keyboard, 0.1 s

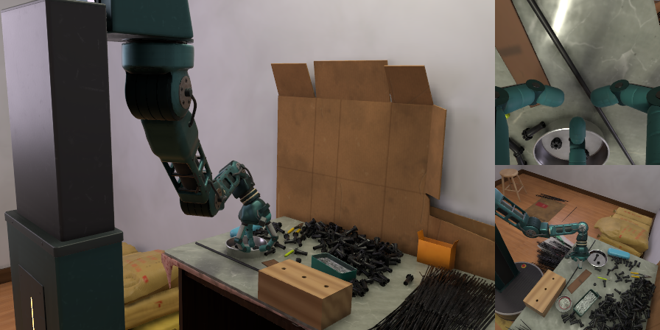R 28 525 1343, 0 100 0, -96 0 28, 32, tips 0 -24 137, 21 12 136, -21 12 136. Camera 1303, 0 19 98, 100 -2 0

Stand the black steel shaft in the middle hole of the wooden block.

-
